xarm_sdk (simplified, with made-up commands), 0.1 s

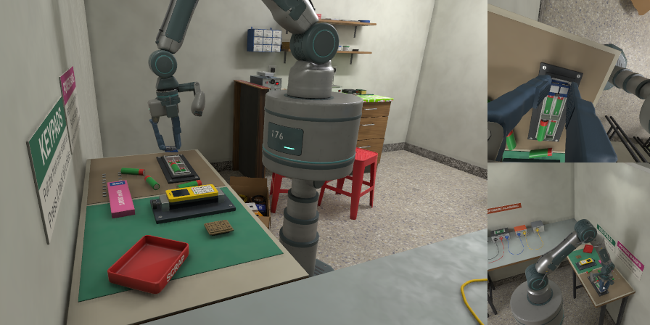R 453 -208 50, -10 4 -99, -91 41 11, 31. Base. Camera 1015 619 351, -69 -64 -34, -69 72 3
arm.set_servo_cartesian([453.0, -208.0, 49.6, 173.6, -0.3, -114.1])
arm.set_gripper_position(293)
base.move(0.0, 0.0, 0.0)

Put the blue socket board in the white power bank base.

arm.set_servo_cartesian([453.3, -207.9, 44.8, 173.4, -0.5, -114.1])
arm.set_gripper_position(239)
base.move(0.1, 0.0, 0.0)
